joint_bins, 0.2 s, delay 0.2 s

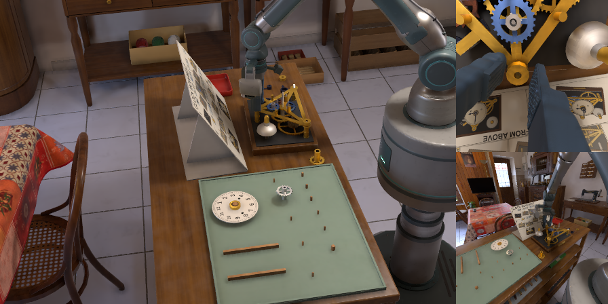R joints 13 37 102 9 41 -9, 571 -104 104, 1 10 -99, 19 98 10, 31. Torso joints 165. Base. Camera 554 1607 1242, 5 -79 -61, -100 -3 -5

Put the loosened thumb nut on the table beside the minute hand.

127 127 130 121 120 219 89 128 128 128 128
